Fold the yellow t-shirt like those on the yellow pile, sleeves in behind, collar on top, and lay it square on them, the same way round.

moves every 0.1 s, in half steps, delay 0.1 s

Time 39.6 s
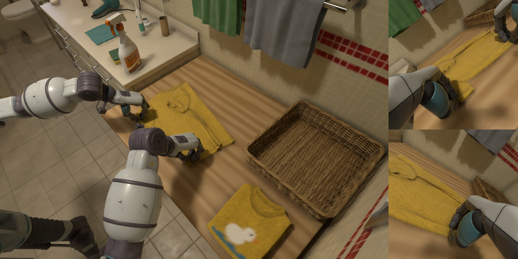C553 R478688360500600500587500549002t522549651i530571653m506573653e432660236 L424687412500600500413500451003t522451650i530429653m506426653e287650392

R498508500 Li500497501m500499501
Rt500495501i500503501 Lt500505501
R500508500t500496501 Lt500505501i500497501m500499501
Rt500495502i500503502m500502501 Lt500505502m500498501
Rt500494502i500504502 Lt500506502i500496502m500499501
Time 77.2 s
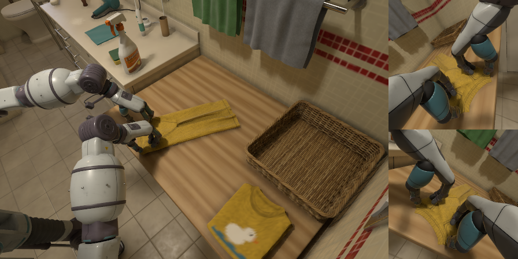C553 R436686373499600500579501561029t521533653i530583654m506583654e426664246 L427684404500600500400500504030t521467653i530417654m506417655e288645401

R500506500 L500506500
R500508500 L500508500
R500506500 L500508500
R500508500 L500508500
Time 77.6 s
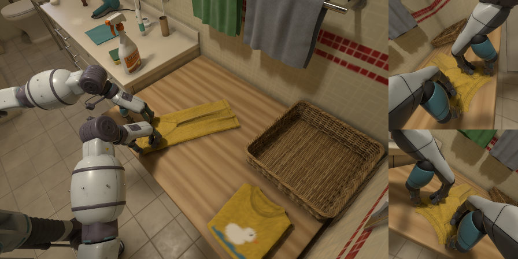C553 R436687373500600500579500561029t521533653i530583654m506583654e425664246 L427686404500600500400500504030t521467653i530417654m506417654e288645401

L500506500
L500506500
Ri500500501m500500501 L500506500
Lm499499500
Rt500501500i500498500m500499500 L500506500t500499500i500499500m500499500
R502506500t501508499i500495499m500498500 Lt500493499i500503500m500501500
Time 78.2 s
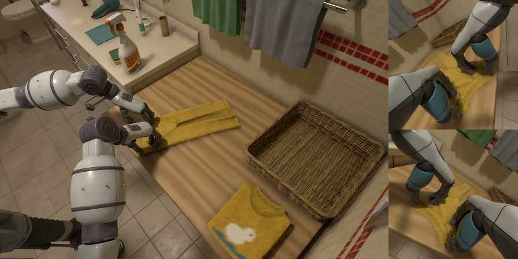C553 R436687373500600500579500561028t521534653i529582655m506582654e425664245 L427686404501600500400501504029t521467653i530418654m506418654e288645400

Rt502517496i500490497m500495498 L502506500t501483496i500509498m500505499
R504506502t502526492i500484495m500492497 L504506500t503473491i500516495m500508497
R504506502t503527490i500482494m500490497 L504506502t503471490i500519494m500510497
R504504502t502518493 L504502502m500508498
